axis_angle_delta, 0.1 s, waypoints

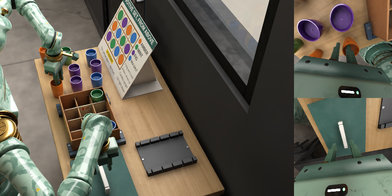R 388 -342 115, 1 -1 -100, 99 -15 1, 40. L 418 179 71, 0 0 -100, -72 -70 0, 20. Base. Camera 132 -1102 1258, 34 61 -71, 88 -47 2

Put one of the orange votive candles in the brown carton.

right position: 0.0 0.1 0.0; rotation: 0.84 -0.40 -0.36 0.2
left position: 0.0 0.0 0.0; rotation: -0.77 -0.56 -0.30 0.3; gripper: 0.0
base: 0.0 0.0 0.0
